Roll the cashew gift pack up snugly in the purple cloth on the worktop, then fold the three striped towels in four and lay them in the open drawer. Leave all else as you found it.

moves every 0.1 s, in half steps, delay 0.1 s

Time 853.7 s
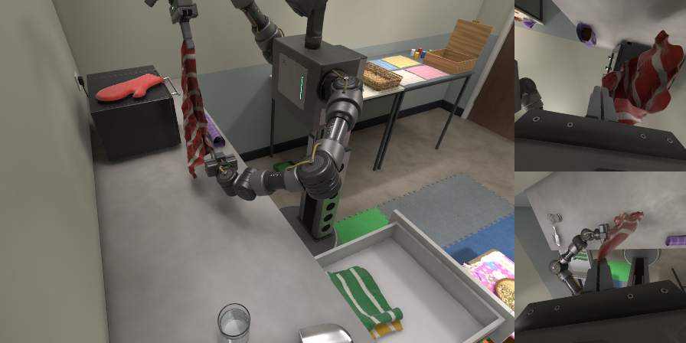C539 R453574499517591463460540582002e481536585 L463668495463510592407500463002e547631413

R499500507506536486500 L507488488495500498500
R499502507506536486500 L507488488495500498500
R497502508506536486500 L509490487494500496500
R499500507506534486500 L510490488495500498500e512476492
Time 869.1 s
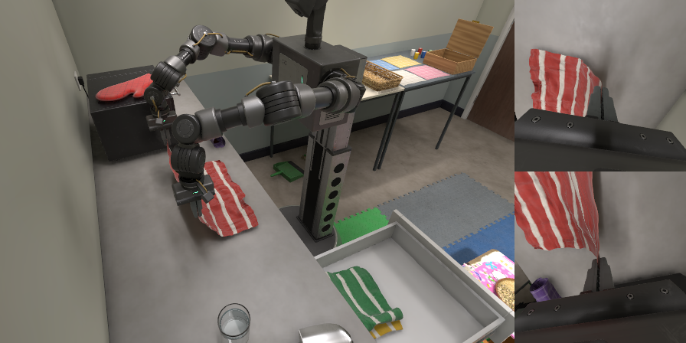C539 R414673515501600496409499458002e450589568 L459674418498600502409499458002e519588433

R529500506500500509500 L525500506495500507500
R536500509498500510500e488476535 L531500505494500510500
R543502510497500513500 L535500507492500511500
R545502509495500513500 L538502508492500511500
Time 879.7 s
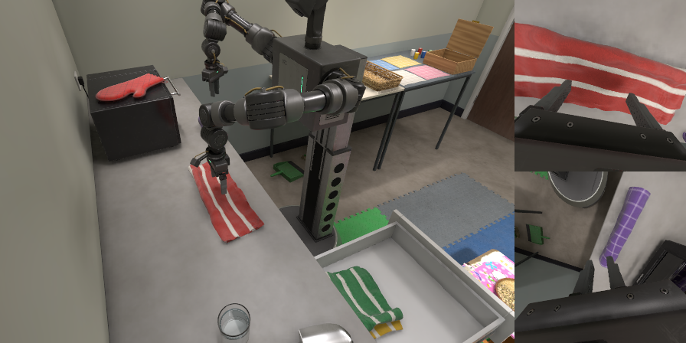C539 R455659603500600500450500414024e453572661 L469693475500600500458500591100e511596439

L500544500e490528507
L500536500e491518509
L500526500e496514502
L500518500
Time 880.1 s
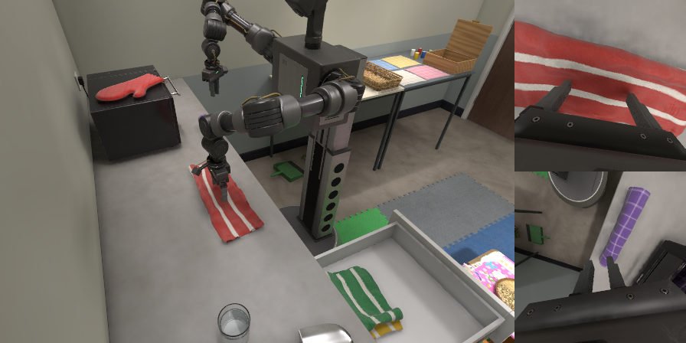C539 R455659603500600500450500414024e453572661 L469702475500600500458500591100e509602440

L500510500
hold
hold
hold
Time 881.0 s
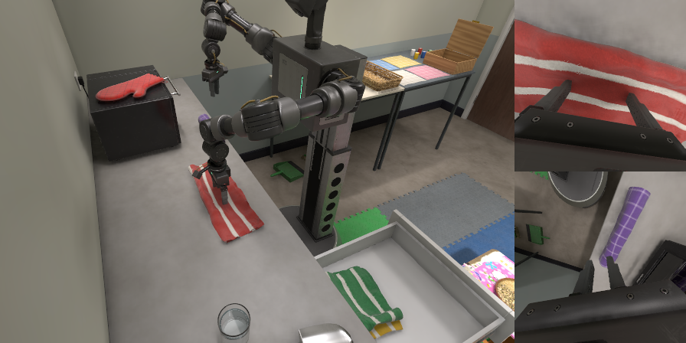C539 R455659603500600500450500414024e453572661 L469705475500600500458500591100e509604440

L500506500
hold
L500504500
L500504500
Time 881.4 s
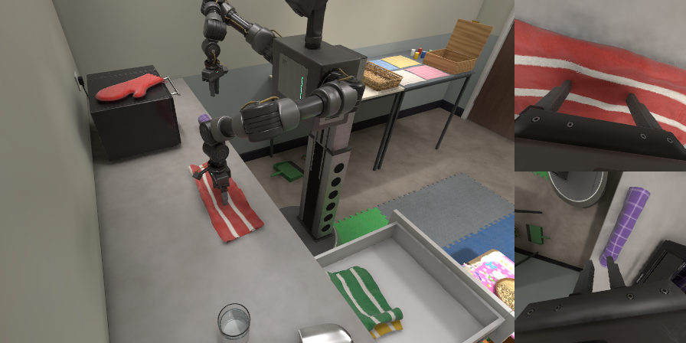C539 R455659603500600500450500414024e453572661 L469706475500600500458500591100e508605440

hold
R500500500
L500504500500500500492
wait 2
L500506500500500500492
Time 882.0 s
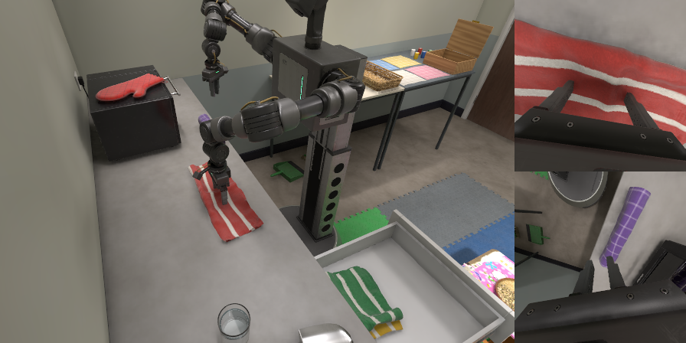C539 R455659603500600500450500414024e453572661 L469707475500600500458500591092e508605440

hold
L502506499500500500492
hold
L502504499499500498492
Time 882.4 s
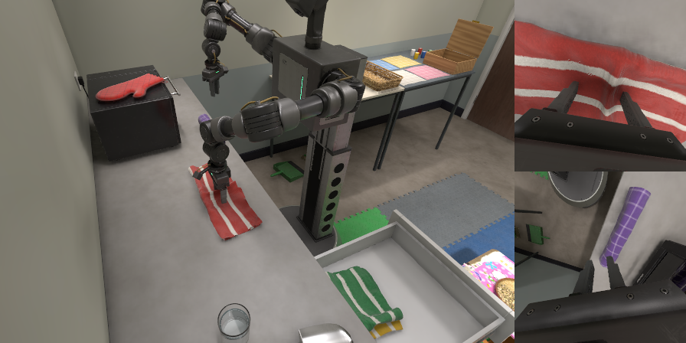C539 R455659603500600500450500414024e453572661 L469707475499600500458500591077e508605440

hold
L500506500500500500492
hold
L501506497500500500492
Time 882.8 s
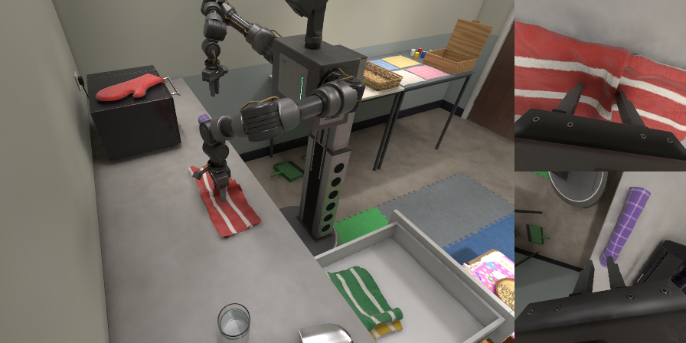C539 R455659603500600500450500414024e454572661 L469707475500600500458500591061e508605440

hold
L502506499499500498492
hold
L502506499500500500492
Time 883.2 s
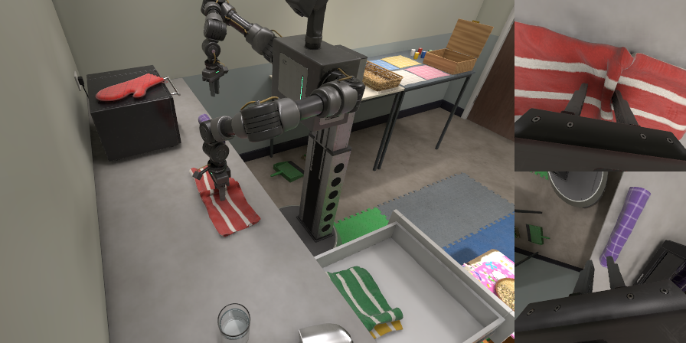C539 R455659603500600500450500414024e454572661 L469707475500600500458500591046e508605440

hold
L501506497500500500492
hold
L502506499499500498492
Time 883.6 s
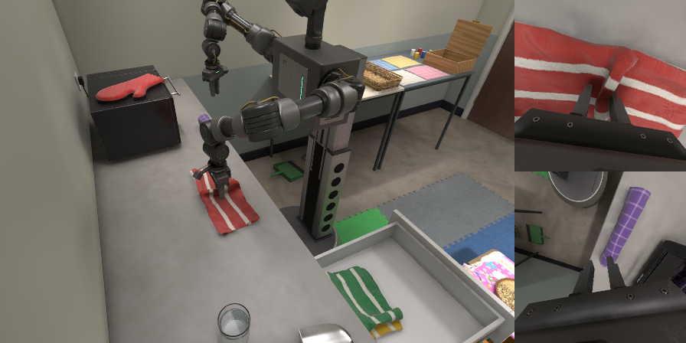C539 R455659603500600500450500414024e454572661 L469707475500600500458500591030e508605440

hold
L500508500500500500492
hold
L501506497500500500494
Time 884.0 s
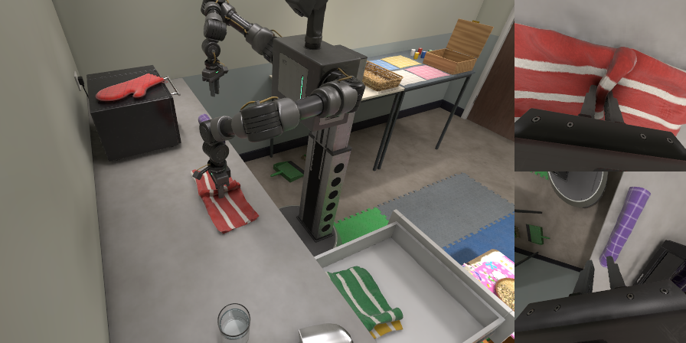C539 R455659603500600500450500414024e454572661 L469707475500600500458500591015e508605440

hold
L501506497499500498496
hold
L502506499500500500497
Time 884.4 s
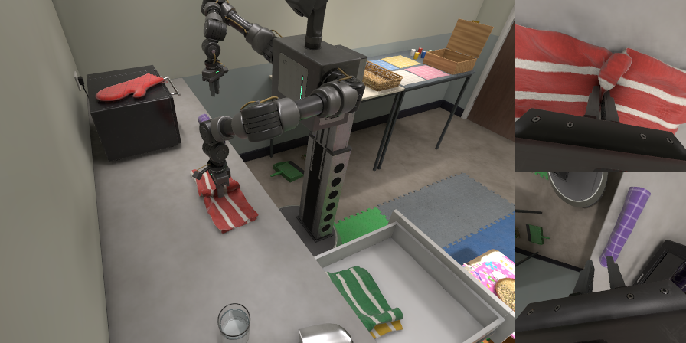C539 R455659603500600500450500414024e454572661 L469707475500600500458500591005e508605440

hold
hold
hold
hold
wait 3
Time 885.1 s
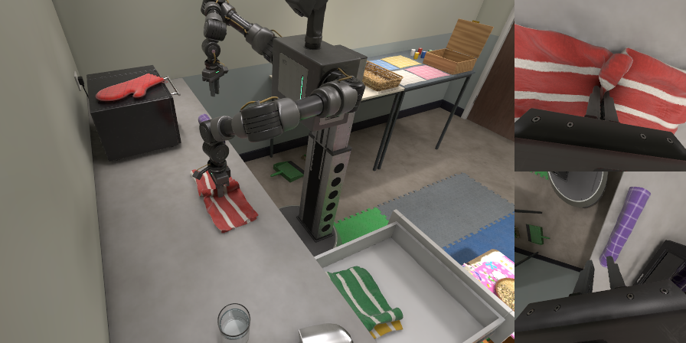C539 R455659603500600500450500414024e454572661 L469707475500600500458500591004e508605440

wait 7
L503500496
L503494496
L501482497
L500470500
L501460502
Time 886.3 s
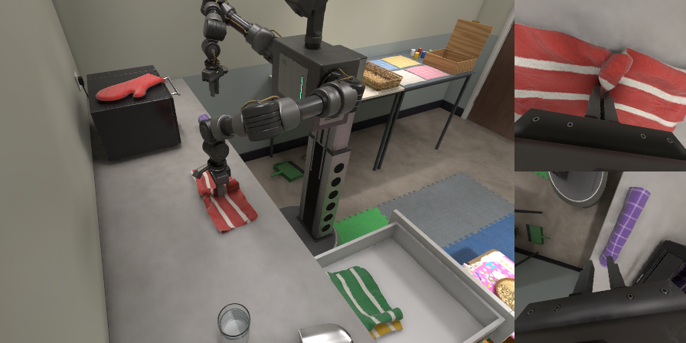C539 R455659603500600500450500414024e454572661 L469704474500600500458500591004e509604440

L501456502
L500454500
L502454499
L500452500
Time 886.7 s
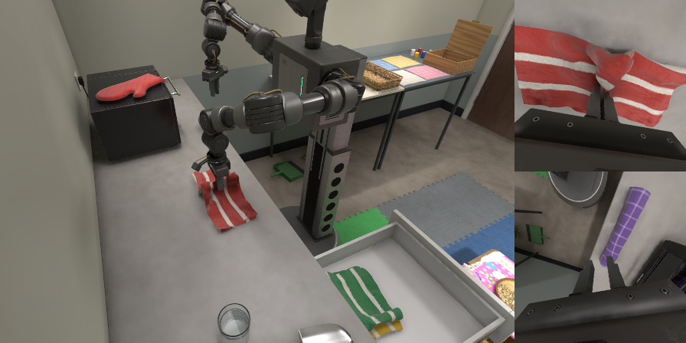C539 R455659603500600500450500414024e454572661 L469696475500600500458500591004e510598439

L500452500
L500452500
L500452500
L500452500
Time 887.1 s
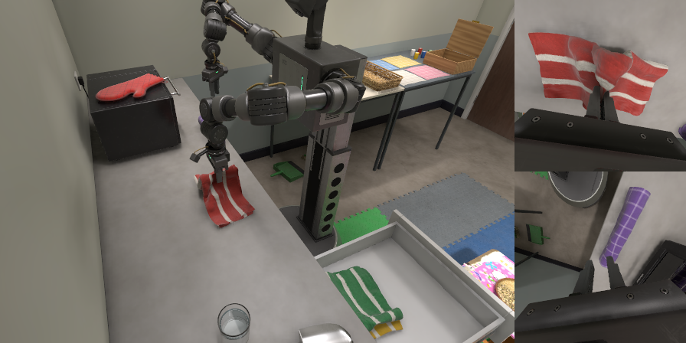C539 R455659603500600500450500414024e454572661 L469686475500600500458500591004e512592439

L502452499499500498500
L502452499e508462507
L500452500
L500454500
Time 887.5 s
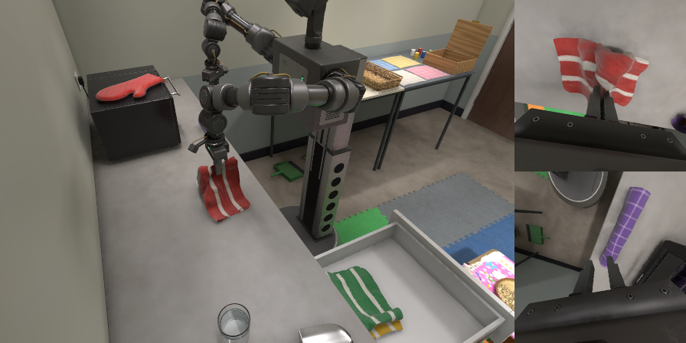C539 R455659603500600500450500414024e454572661 L469676474500600500458500591004e514585439

L501452502
L500452500
L500452500e513458509
L500454500e514448515
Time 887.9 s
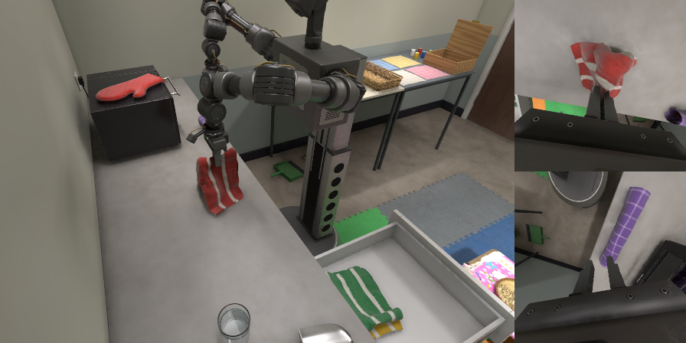C539 R455659603500600500450500414024e454572661 L469667475500600500458500591004e516579440

L500452500e514452515
L500452500e513464509
L502454499e514472506
L502458499e512474507
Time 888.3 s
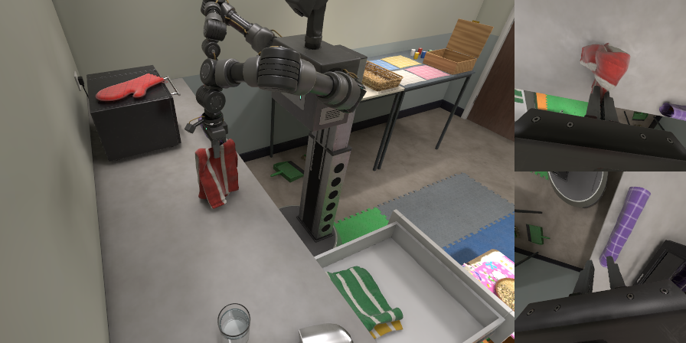C539 R455659603500600500450500414024e453572661 L469657475500600500458501591004e519570443

L500466500
L500474500
L500482500
L500490500
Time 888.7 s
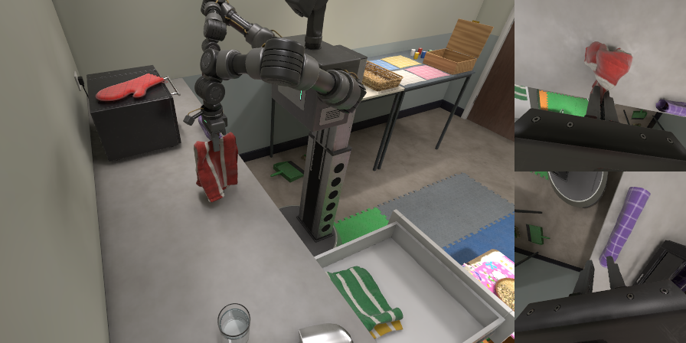C539 R455659603500600500450500414024e454572661 L469651475500600500458500591004e521566444

hold
hold
hold
hold
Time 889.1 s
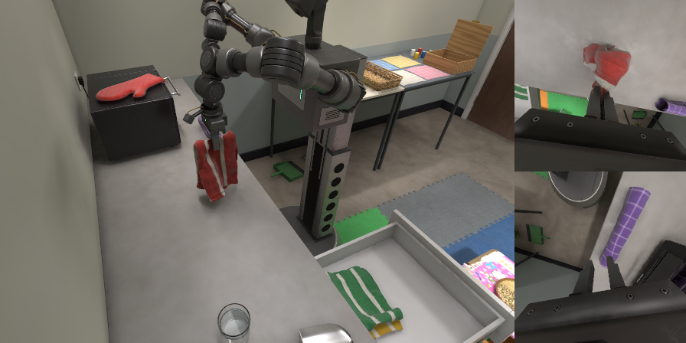C539 R455659603500600500450500414024e454572661 L469650475500600500458501591004e521565444

hold
hold
hold
hold
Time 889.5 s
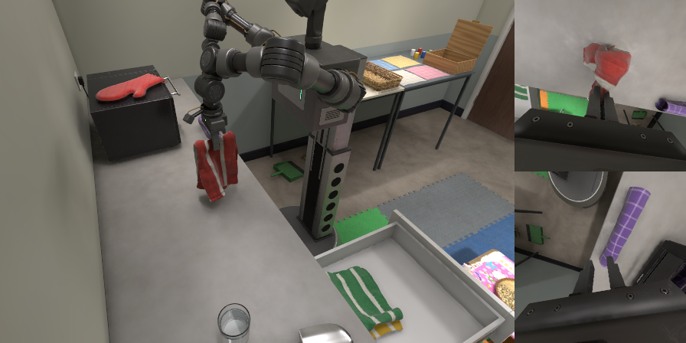C539 R455659603500600500450500414024e454572661 L469650475500600500458501591004e521565444

hold
hold
hold
hold
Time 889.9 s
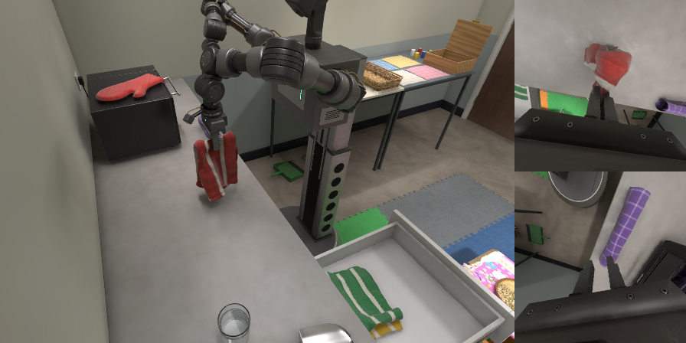C539 R455659603500600500450500414024e454572661 L469650475500600500458501591004e521565444

hold
hold
hold
hold
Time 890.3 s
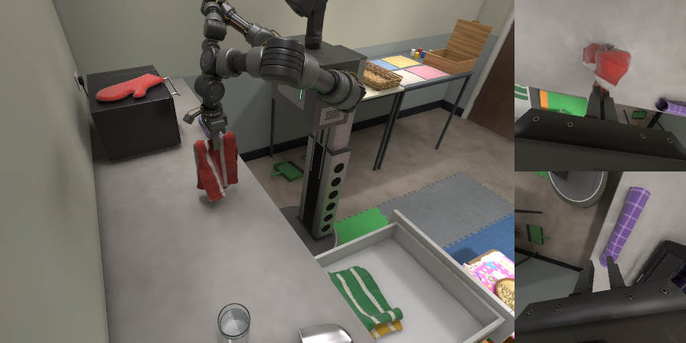C539 R455659603500600500450500414024e454572661 L469650475500600500458501591004e521565444

hold
hold
hold
hold
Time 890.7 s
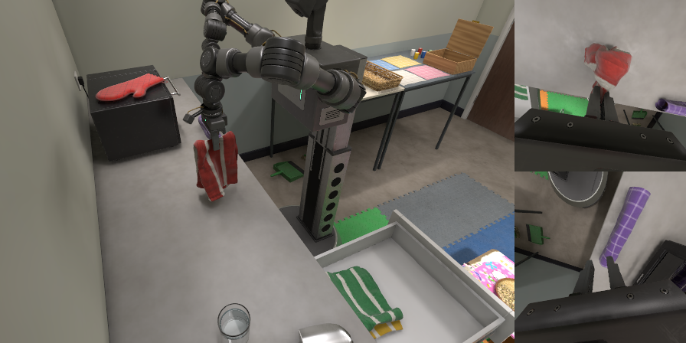C539 R455659603500600500450500414024e454572661 L469650475500600500458501591004e521565444

hold
hold
hold
hold
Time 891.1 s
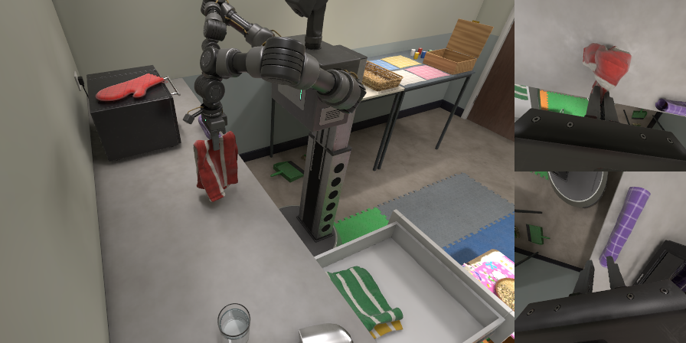C539 R455659603500600500450500414024e454572661 L469650475500600500458501591004e521565444

hold
hold
hold
hold
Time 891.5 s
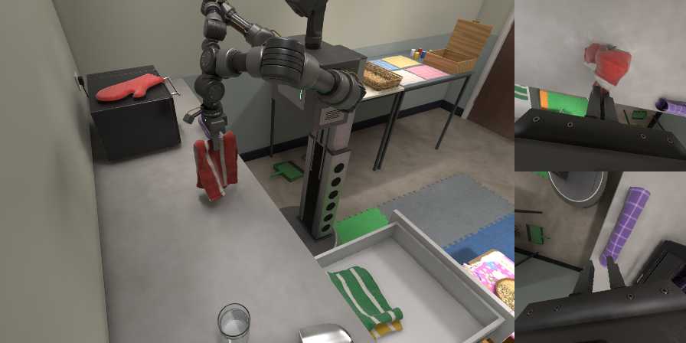C539 R455659603500600500450500414024e454572661 L469650475500600500458501591004e521565444

hold
hold
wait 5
B500500505
B500500516
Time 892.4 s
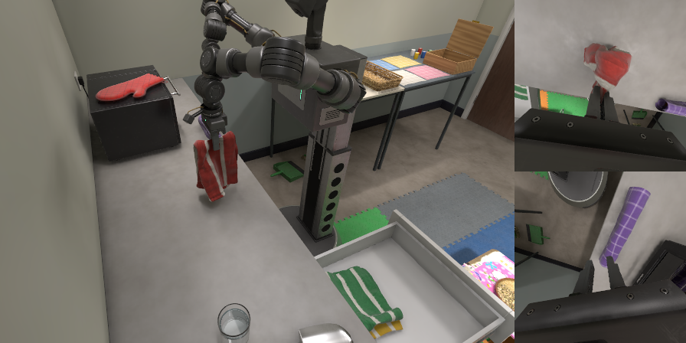C539 R455659603500600500450500413024e454572661 L469650474500600500458501591004e521565444

B500500530
R502498495 L503500496 B500500542
L504500494 B500500553
R502498495 B500500561
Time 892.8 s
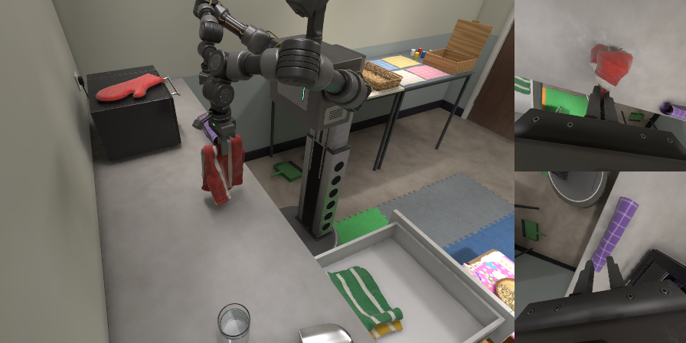C539 R451659591500600500459500409024e446572651 L479650465501600499449501586004e531565441

R501500497 B500500567
B500500572
L503498501500498500500 B500500576
B500500574
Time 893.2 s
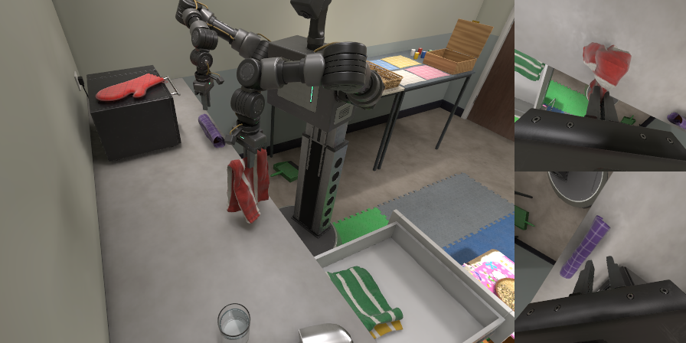C539 R449660565500600500479500402024e431572624 L502650448501600500432501574004e557565435

B500500571
B500500567
B500500559
B500500549
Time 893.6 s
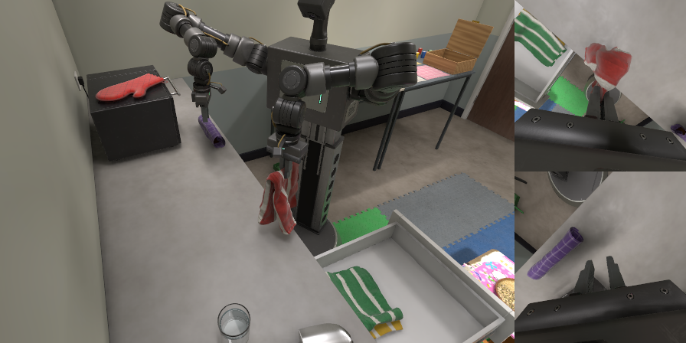C539 R452659539500600500500500400024e422572592 L529650435500600500418500557004e586565435

L497500504 B500500538
B500500526
R497500504 L496500502 B500500513
L496498502
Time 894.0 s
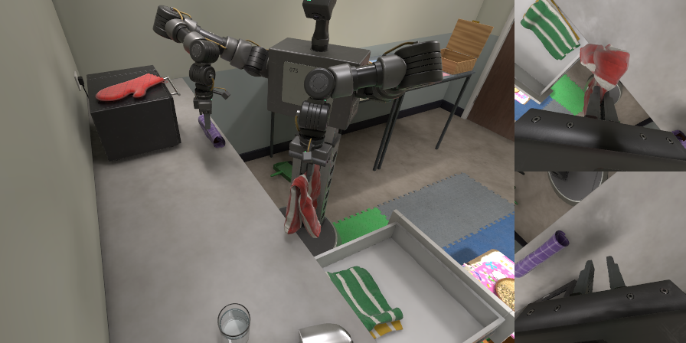C539 R455659527500600500510500401024e420572574 L542650432500600500413500549004e602565438

hold
R499500503
hold
hold
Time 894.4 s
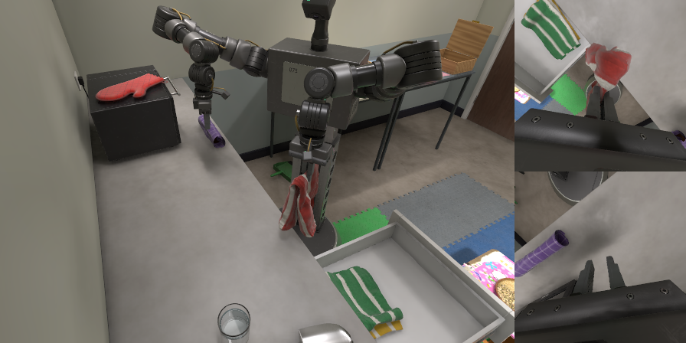C539 R455659527500600500511500401024e420572573 L543650432501600500412501548004e603565438

hold
L500500500
hold
hold
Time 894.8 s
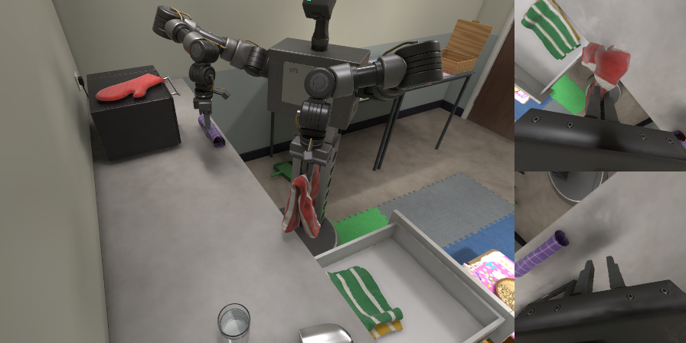C539 R455659527500600500511500401024e420572573 L543650432501600500412500548004e602565438

hold
hold
hold
L503500501500496500500
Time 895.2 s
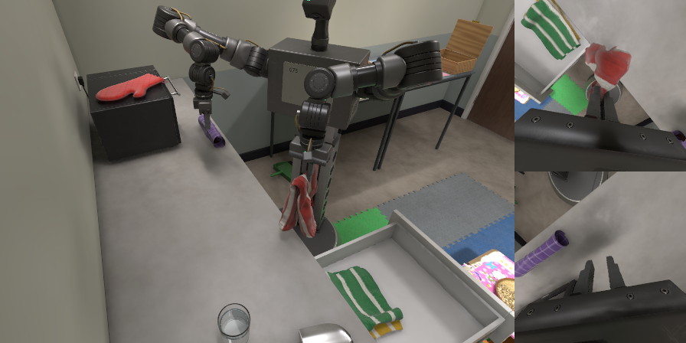C539 R455659527500600500511500401024e420572573 L543650432501600500412500548004e602565438

L505498502500490500500e504490504
L509498505503484501500e508484507
L513498505503480501500e513488505
L517498507503474501500
